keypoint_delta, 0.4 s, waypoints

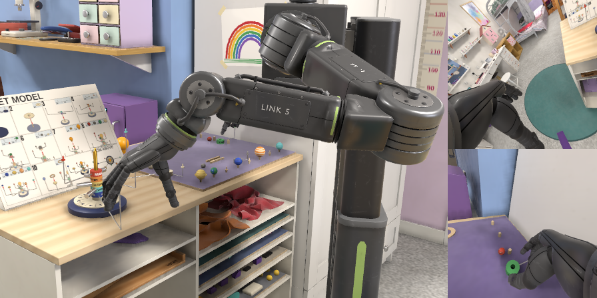R 7 464 1909, -44 90 2, 5 1 100, 26, tips 12 12 104, 13 66 106, 5 36 62, -8 34 56, -18 33 50. L -123 308 778, 0 100 0, 100 0 3, 81, tips 13 10 103, 18 -89 104, 3 -90 105, -11 -90 102, -24 -88 86. Base. Camera 525, 1 27 96, 100 -2 0

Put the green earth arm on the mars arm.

R503501506500500499503499508t500500500i500500500m500500499r500500499l500500500 L500500500 B500500500
